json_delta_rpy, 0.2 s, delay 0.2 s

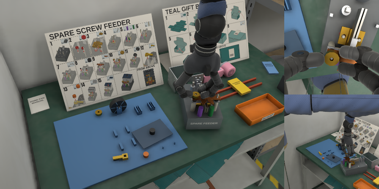R 589 -368 139, 0 0 -100, -55 -83 0, 22, tips 0 -23 159, 15 21 160, -15 21 160. Base. Camera 268 198 734, 52 -51 -69, -69 -72 0

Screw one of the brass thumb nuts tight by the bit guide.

{"arm": {"position": {"x": -0.3, "y": -0.9, "z": 0.4}, "rotation": {"roll": 0.0, "pitch": 0.1, "yaw": 20.7}}}
